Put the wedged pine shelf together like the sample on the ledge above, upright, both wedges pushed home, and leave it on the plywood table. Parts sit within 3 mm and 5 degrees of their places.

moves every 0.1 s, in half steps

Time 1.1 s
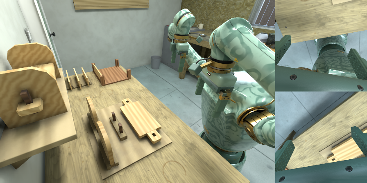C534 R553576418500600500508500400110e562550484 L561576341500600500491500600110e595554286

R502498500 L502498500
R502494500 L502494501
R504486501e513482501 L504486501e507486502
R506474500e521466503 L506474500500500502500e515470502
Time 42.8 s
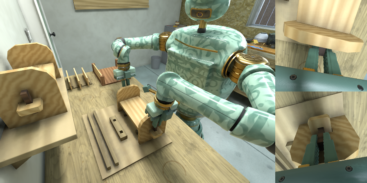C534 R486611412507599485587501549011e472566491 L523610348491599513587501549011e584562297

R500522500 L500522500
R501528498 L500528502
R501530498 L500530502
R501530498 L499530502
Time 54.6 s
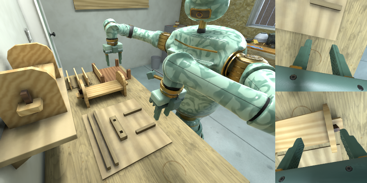C534 R464590458500600500587500549070e487552525 L525593344491598515587501549036e588554295

done
